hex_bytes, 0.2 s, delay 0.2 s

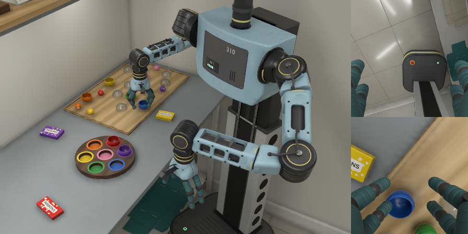R -135 989 1440, 0 100 -1, -98 0 -21, 48, tips 19 -32 131, 19 32 131, -19 32 131, -19 -32 131. L 39 915 857, 0 100 0, -64 0 77, 112, tips 19 66 131, 19 -66 131, -19 -66 131, -19 66 131. Base. Camera 1051, 1 59 80, 100 -2 0

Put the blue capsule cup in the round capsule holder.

7E87F980080080080090E800800800800800800800800800800800800800800800800800800000800800800800800800800800800800800800800800800
